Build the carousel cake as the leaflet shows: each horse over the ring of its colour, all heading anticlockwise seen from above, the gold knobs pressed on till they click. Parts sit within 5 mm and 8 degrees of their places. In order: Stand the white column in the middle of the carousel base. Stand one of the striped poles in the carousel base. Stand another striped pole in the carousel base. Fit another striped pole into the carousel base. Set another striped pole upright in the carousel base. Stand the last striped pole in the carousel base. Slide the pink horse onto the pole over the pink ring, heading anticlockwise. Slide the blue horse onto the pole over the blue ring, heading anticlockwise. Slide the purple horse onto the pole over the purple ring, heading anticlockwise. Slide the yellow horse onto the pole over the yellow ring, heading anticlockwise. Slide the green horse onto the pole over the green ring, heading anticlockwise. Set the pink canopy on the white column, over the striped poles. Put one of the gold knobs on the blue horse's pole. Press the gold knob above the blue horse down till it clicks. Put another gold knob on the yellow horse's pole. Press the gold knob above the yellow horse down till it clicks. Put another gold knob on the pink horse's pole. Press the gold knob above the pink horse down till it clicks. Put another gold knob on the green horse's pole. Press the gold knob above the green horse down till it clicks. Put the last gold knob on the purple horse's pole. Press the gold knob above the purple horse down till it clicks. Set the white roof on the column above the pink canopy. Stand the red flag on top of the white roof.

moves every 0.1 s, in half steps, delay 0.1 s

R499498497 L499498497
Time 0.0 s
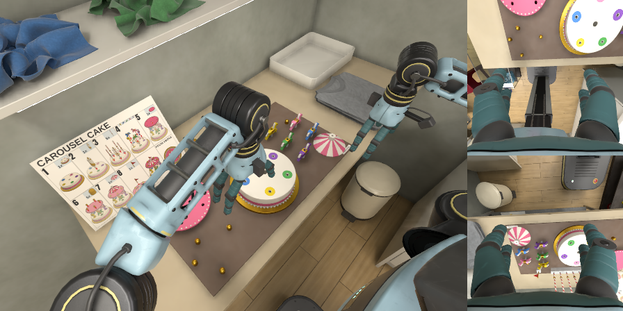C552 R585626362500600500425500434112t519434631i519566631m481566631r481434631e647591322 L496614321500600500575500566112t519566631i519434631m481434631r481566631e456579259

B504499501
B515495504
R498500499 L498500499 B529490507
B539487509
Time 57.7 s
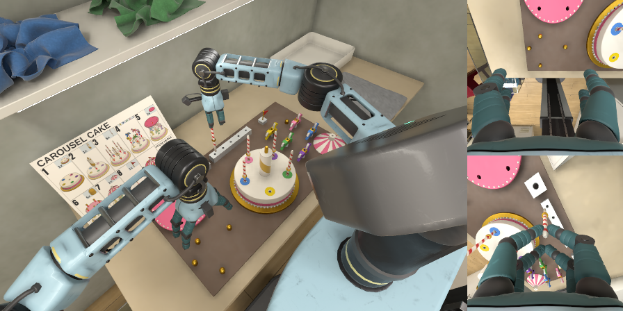C552 R474644403499600500475500597002t518492630i519510630m481505630r481494630e546594378 L471633310500600500572500569112t519566631i519434631m481434631r481566631e424586251

R591464411
R598480404
R597488401
R598492399
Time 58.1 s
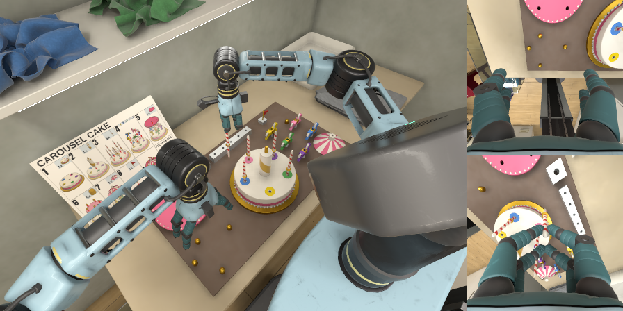C552 R489637388499600501475499597002t518492630i519510630m481505630r481494630e564590383 L471633310500600500572500569112t519566631i519434631m481434631r481566631e424586251

R598492399
R598490399
R596492400e572496492
R592494405
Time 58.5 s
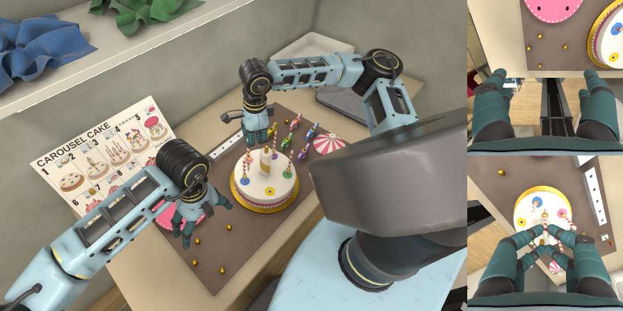C552 R506636371499600501475499597002t518492630i519510630m481505630r481494630e580591383 L471633310500600500572500569112t519566631i519434631m481434631r481566631e424587251

R586500411
R566512431
R543522452
R522522474
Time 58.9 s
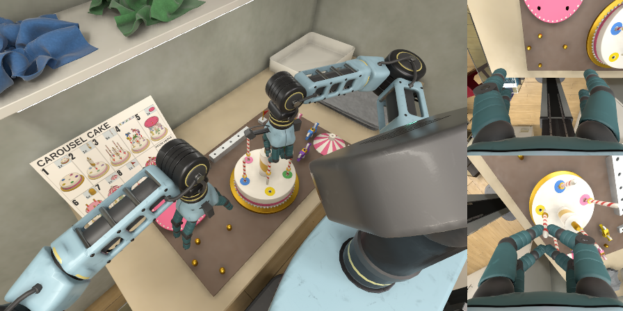C552 R520636357499600501475499597002t518492630i519510630m481505630r481494630e592591381 L471633310500600500572500569112t519566631i519434631m481434631r481566631e424586251

R510518488t500508497i500487494m500489494r500511494
Rt500504499i500492497m500494497r500507497
Rt500503499i500494498m500495498r500505498
hold
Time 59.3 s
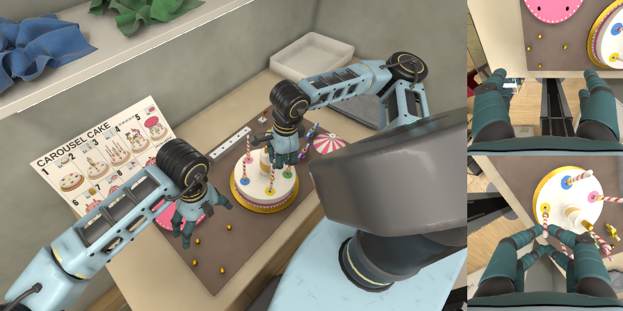C552 R522639355500600500475500597003t518491631i519510630m481506630r481494630e594592381 L471633310500600500572500569112t519566631i519434631m481434631r481566631e424586251

hold
R499502497
R496506495501500498500
R496508495
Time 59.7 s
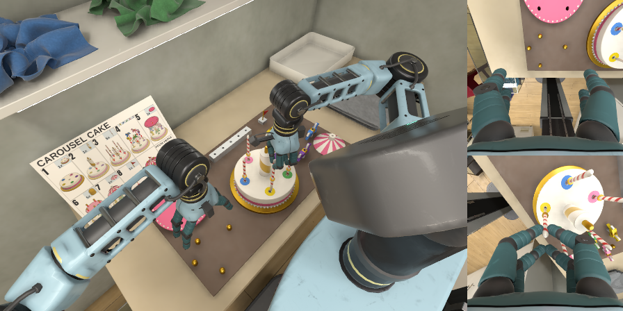C552 R522640355500600500476500597004t518491631i519511631m481506630r481494630e594592381 L471633310500600500572500569112t519566631i519434631m481434631r481566631e424586251

R496510495
R498510496502500501500
R499512497
R501512498
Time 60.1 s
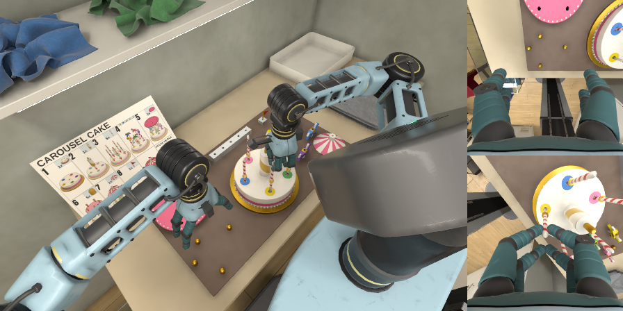C552 R521641355500600501476500597004t518491631i519511631m481506630r481494630e592593381 L471633310500600500572500569112t519566631i519434631m481434631r481566631e424586251

R501512498
R502512497
R500512496
R499512497
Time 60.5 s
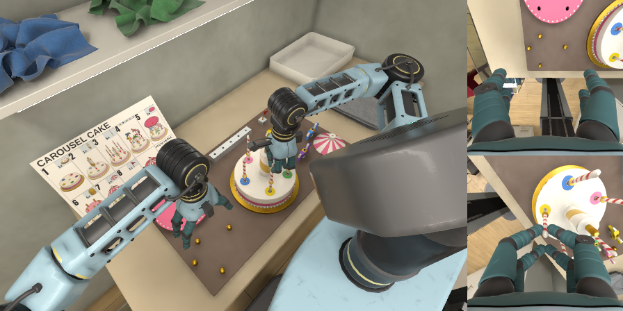C552 R521644355500600501476499597004t518491631i519511631m481506630r481494630e592593382 L471633310500600500572500569112t519566631i519434631m481434631r481566631e424586251

R501512498
R501512498
R501512498
R499510497
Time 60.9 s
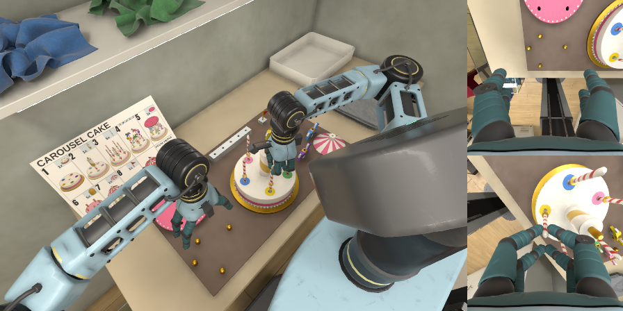C552 R521646355500600501475499597004t518491631i519511631m481506630r481494630e592594382 L471633310500600500572500569112t519566631i519434631m481434631r481566631e424586251

R499512497
R502512497
R502512497
R501512498
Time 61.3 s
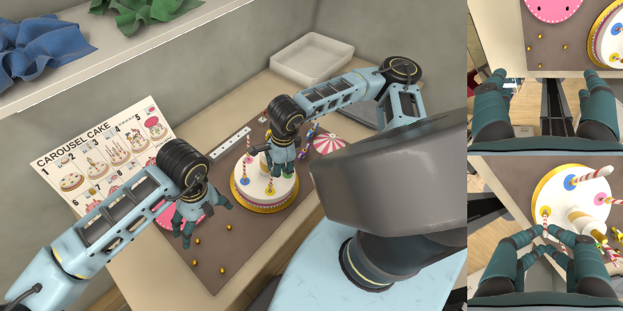C552 R521649355500600501476499597004t518491631i519511631m481506630r481494630e592595382 L471633310500600500572500569112t519566631i519434631m481434631r481566631e424586251

R501512498
R501510498
hold
Rt500504498i500492496m500493497r500506497
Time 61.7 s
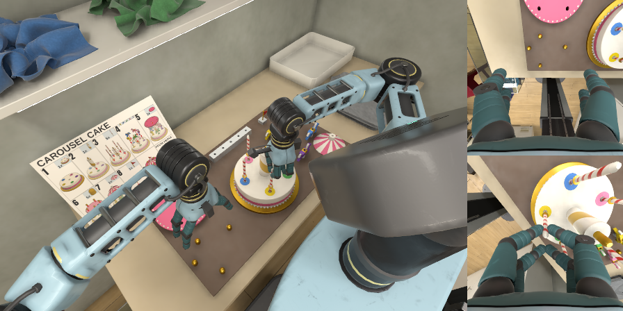C552 R521650355500600501476499597003t518491631i519511631m481506630r481494630e593596382 L471633310500600500572500569112t519566631i519434631m481434631r481566631e424586251

Rt500505498i500490496m500492496r500508496
Rt500506497i500489495m500490495r500510495
Rt500508497i500488495m500489495r500511495
Rt500504499i500494498m500494498r500505498
R499498497t500499500i500501500m500501500r500499500
R499488497t500497500i500502500m500503500r500498500
R501472498t500495500i500504500m500505500r500496500
R502450501500504500500t500489500i500511500m500512500r500488500
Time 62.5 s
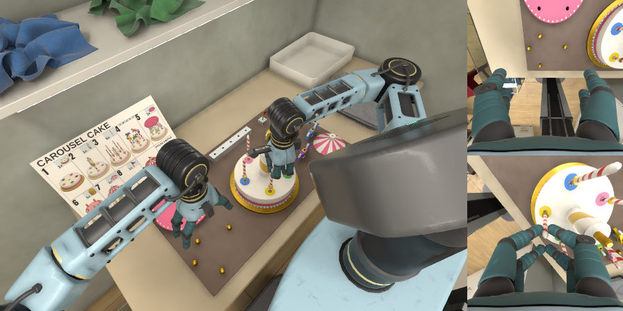C552 R521650355500600501476499597006t518490631i519512631m481507630r481493630e592596382 L471633310500600500572500569112t519566631i519434631m481434631r481566631e424586251

R504430505500510500500t500479501i500522501m500523501r500476501e505470496
R511428524499520502500i500518501
R525444554500534504500t500488500i500512500m500515500
R536472588500554507500r500493500
